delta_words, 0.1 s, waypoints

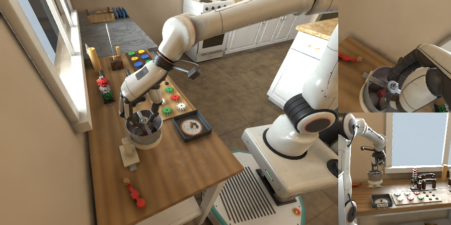R -89 404 383, -2 100 -1, -94 -2 -35, 27, tips 21 42 177, 34 91 178, 8 90 177, -14 61 79, -31 60 72. Camera 1414, -1 70 72, 100 1 0

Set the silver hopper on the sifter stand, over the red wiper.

R left 1 away 1 open 2t500499500i500502500m500502500r500499501l501499500
